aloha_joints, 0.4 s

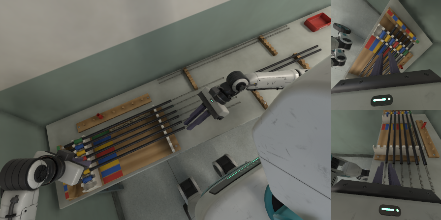R joints 51 48 -67 118 -88 51 -24, 370 0 64, -2 77 -63, 98 -11 -17, 17. L joints 124 82 -112 112 94 -89 -21, 422 409 168, 19 -2 -98, 76 63 13, 19. Torso joints 268. Base. Camera 201 147 775, 37 -13 -92, -50 -86 -8
[2.170, 1.426, -1.959, 1.952, 1.648, -1.552, -0.371, 0.15, 0.893, 0.841, -1.168, 2.062, -1.528, 0.896, -0.420, 0.13, 0.268, 0.000, 0.000, 0.000]

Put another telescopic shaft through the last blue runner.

[2.171, 1.426, -1.959, 1.953, 1.648, -1.552, -0.371, 0.15, 0.908, 0.975, -1.083, 2.109, -1.387, 0.947, -0.505, 0.13, 0.268, 0.000, 0.000, 0.000]
